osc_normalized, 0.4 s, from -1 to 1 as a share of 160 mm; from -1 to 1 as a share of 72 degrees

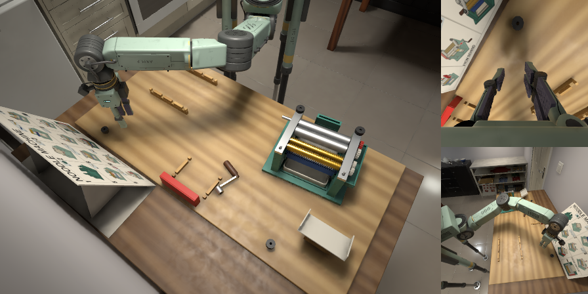R 653 -407 93, -1 1 -100, -99 -15 1, 39. Base. Camera 1196 -11 795, -54 -9 -83, -12 99 -3

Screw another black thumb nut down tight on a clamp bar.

[0.027, -0.452, -0.105, -0.002, 0.000, 0.236, 0.35, 0.000, 0.000, 0.000]
